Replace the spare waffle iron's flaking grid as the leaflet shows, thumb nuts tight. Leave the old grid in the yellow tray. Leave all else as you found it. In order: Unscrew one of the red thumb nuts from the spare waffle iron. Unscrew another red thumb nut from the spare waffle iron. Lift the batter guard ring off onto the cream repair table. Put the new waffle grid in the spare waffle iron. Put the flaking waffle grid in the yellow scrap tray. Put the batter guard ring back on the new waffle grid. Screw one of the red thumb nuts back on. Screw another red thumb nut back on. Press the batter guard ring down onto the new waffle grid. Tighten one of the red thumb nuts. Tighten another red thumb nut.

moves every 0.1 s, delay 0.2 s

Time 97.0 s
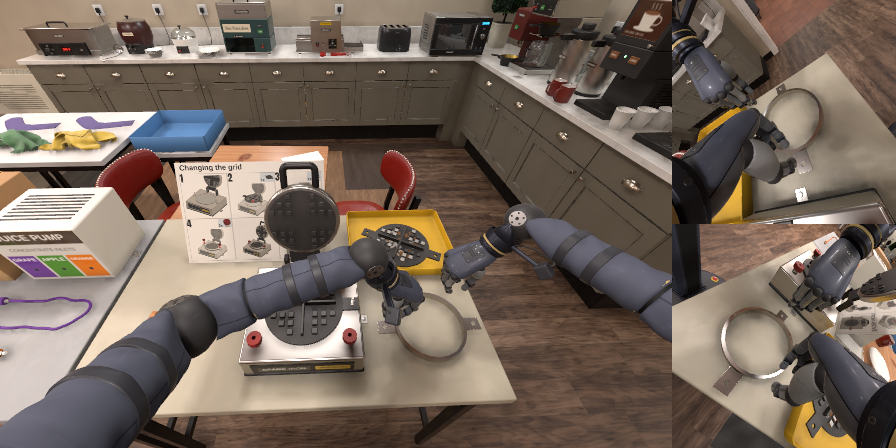C544 R579648338510599503402511482012t515527624i515564625m506544574r490540566l479539560e626583275 L539648323490599498403489480007t516471623i516443624m506457573r490460565l479461559e445602294

R504515491t500499501i499505501m500500501r500500501l500500501 L503511500t499500501i499495501r500500501
R501506497t500504499i500496499r500500501 L500505500
R500501499t499497501i499505501m500500501
Ri499504501
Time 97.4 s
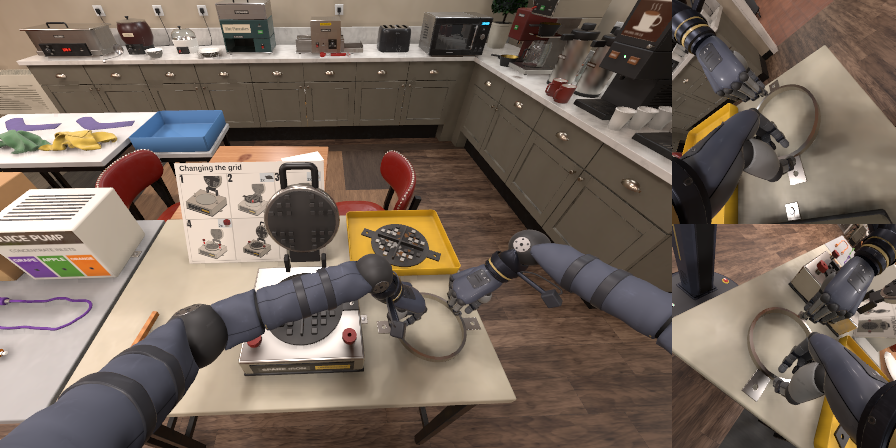C544 R582657331510599502402510480004t516533624i516559624m506544573r490540565l479539559e628585269 L542656322490599498403490480008t515470624i515438625m506456574r490460566l478461559e448606292

hold
hold
R500506500500499500500t500499500 L499507499
R500512499 L498514498
